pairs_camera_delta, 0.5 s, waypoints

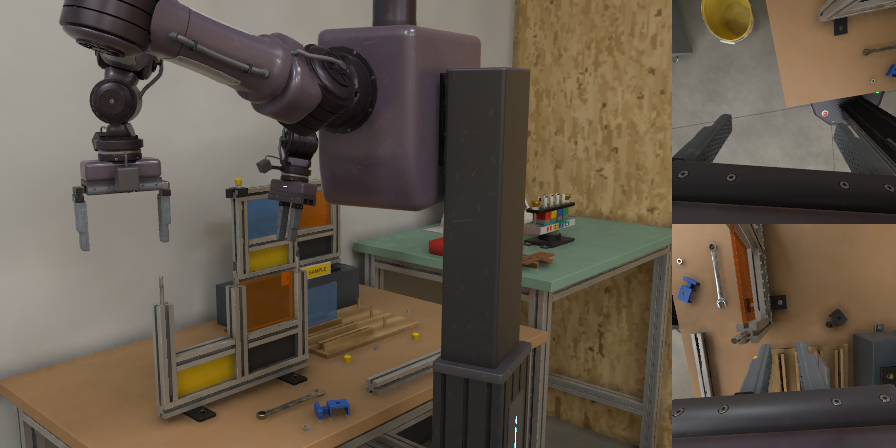R -111 25 1619, -14 99 3, -70 -12 70, 26. L -324 22 1113, 1 98 18, 87 -10 49, 110. Base. Camera 1344, -1 -98 -19

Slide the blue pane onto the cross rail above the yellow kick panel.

R: position x=+51 y=+70 z=+173 rotation rx=+0.2 ry=+0.2 rz=-0.1 | L: position x=+0 y=+0 z=+1 rotation rx=-0.1 ry=+0.0 rz=+0.0 | base forward=+0 left=+0 turn_left=+0.0
